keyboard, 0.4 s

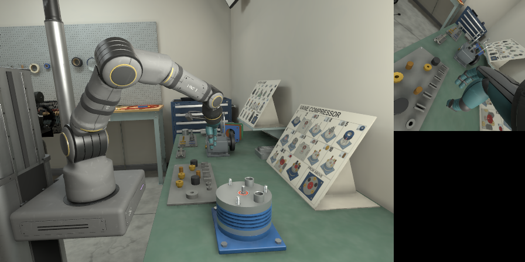R 48 227 841, 0 100 0, 17 0 99, 38, tips 12 14 104, 20 64 105, 5 65 106. Base. Camera 368, -1 20 98, 100 4 0

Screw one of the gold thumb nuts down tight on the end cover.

> a79 f4 w36 q13
